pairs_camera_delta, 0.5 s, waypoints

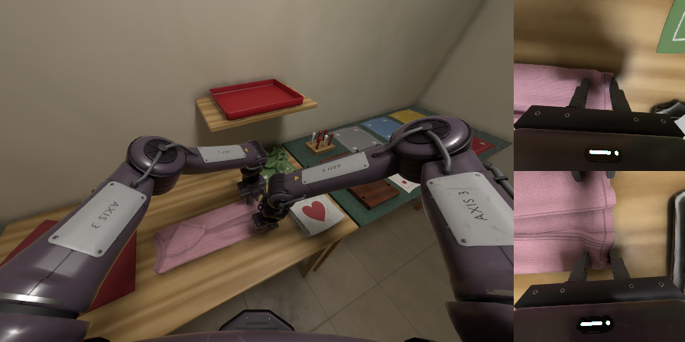R 28 208 675, -12 51 85, 91 -29 30, 35. L -21 128 756, 0 70 71, 91 -30 29, 35. Base. Head 0 45. Camera 643, 0 -70 -71

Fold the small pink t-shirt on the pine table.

R: position x=+1 y=+3 z=+3 rotation rx=+0.0 ry=+0.3 rz=-0.3 grip=-6 | L: position x=+0 y=+4 z=+3 rotation rx=-0.6 ry=+0.0 rz=+0.0 grip=-6 | base forward=+0 left=+0 turn_left=+0.0
